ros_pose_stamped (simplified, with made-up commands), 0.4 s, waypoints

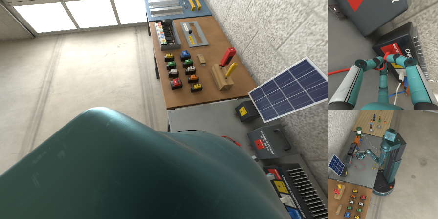R 376 -346 50, 65 -59 -48, -40 -80 44, 5, tips 0 -7 152, 16 9 152, -6 4 151. Base. Head 41 64. Camera 76 41 720, 33 29 -90, 66 -75 0
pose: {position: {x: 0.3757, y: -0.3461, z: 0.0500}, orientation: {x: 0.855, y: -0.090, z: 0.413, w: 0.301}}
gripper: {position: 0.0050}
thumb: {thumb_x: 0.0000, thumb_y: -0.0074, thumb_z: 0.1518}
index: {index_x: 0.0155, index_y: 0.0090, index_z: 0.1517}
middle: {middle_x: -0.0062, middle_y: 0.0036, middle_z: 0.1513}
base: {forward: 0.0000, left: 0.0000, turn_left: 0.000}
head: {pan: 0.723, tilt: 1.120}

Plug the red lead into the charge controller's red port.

pose: {position: {x: 0.3786, y: -0.3495, z: 0.0513}, orientation: {x: 0.854, y: -0.090, z: 0.414, w: 0.303}}
gripper: {position: 0.0000}
thumb: {thumb_x: 0.0000, thumb_y: 0.0062, thumb_z: 0.1443}
index: {index_x: -0.0027, index_y: -0.0012, index_z: 0.1417}
middle: {middle_x: 0.0110, middle_y: -0.0065, middle_z: 0.1392}
